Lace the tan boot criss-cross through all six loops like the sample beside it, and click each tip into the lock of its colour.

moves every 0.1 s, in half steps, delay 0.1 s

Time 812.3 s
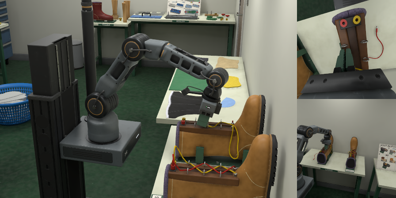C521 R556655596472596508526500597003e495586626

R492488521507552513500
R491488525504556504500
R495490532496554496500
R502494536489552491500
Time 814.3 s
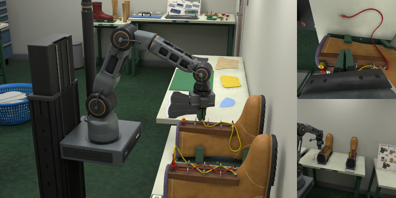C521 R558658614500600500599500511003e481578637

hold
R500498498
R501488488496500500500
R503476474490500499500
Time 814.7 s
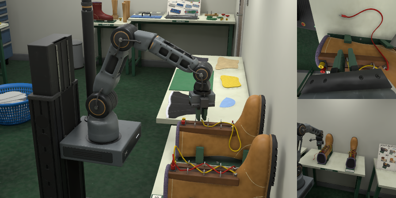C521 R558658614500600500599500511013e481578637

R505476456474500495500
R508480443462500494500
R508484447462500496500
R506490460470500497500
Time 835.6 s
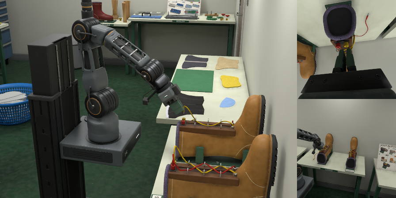C521 R536647608556582493512500599006e441574653

hold
R502508500
R504518500498500500500
R504520500
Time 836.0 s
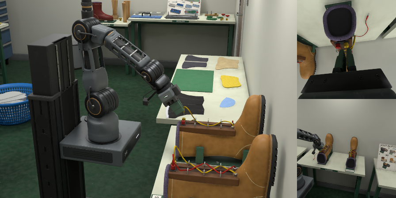C521 R536648608556582493512500599006e442574653

R502514502
R500510502
R500510500
R500508498
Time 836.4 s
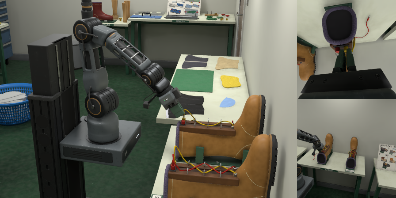C521 R537651608556582493512501599006e443573652

R500506498
R500504500
hold
hold
R500506500500500500500
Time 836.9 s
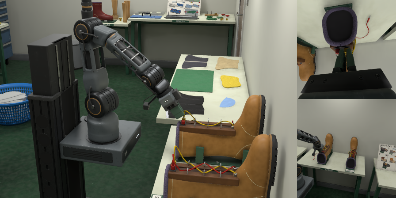C521 R537652608557582493512501599006e443573651

R500512500
R500514500
R500516500
R500520500
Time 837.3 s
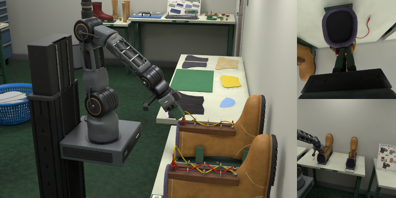C521 R537653608558581492512501599006e444573651

R500522500
hold
hold
R500506500
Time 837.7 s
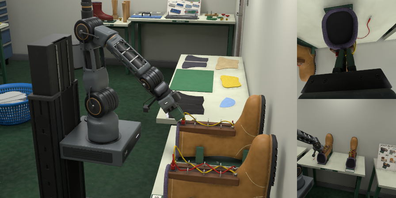C521 R537654608558581492512501599006e444573651

R500498500
hold
hold
hold
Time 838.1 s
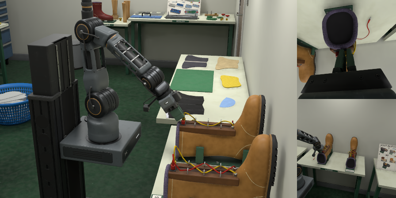C521 R537654608557582493512501599006e444573651

hold
R500498500500500500510
R500498500500500500508
R500498502
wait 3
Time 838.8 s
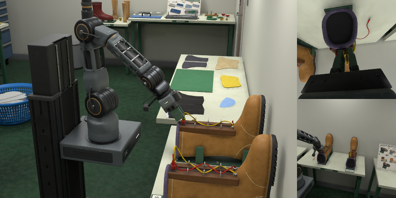C521 R537654608557582493512501599014e444573651

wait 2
R488486501
R476472503
R471452507
R481442510500502500510
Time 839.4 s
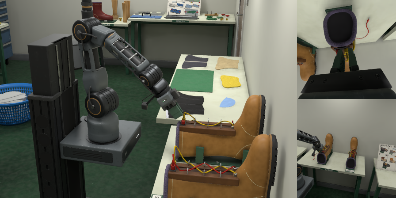C521 R534651608557582493512500599014e441574653

R515456528500504502500
R553482548501504506500
R578504559501504506500
R582514561501506506500
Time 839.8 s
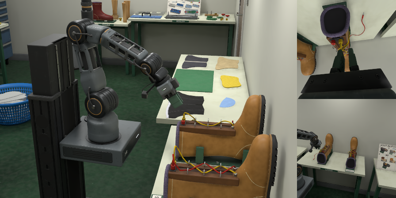C521 R537642614555583492514501599017e437575653

R582526561503506506500
R580536557503506506500
R569556550501508506500
R554576540501508506500
